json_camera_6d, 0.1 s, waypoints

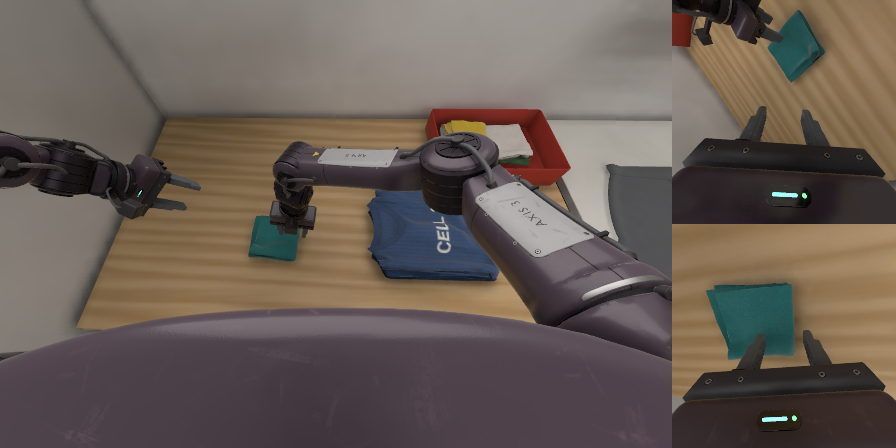R -123 22 756, -16 45 88, 98 14 11, 54. L -336 -63 595, 40 9 91, -65 73 22, 50. Base. Head 0 62. Camera 747, 0 -47 -88
{"right": {"position": [-0.123, 0.022, 0.756], "rotation": [0.073, -0.881, 0.467, 0.985, 0.137, 0.106], "gripper": 0.054}, "left": {"position": [-0.336, -0.063, 0.595], "rotation": [0.640, 0.682, -0.354, -0.654, 0.725, 0.216], "gripper": 0.050}, "base": [0.000, 0.000, 0.000], "head": [0.001, 1.082]}

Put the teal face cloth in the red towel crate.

{"right": {"position": [-0.124, 0.025, 0.763], "rotation": [0.073, -0.881, 0.467, 0.985, 0.137, 0.106], "gripper": 0.050}, "left": {"position": [-0.336, -0.063, 0.595], "rotation": [0.629, 0.689, -0.359, -0.662, 0.717, 0.217], "gripper": 0.050}, "base": [0.000, 0.000, 0.000], "head": [0.001, 1.072]}
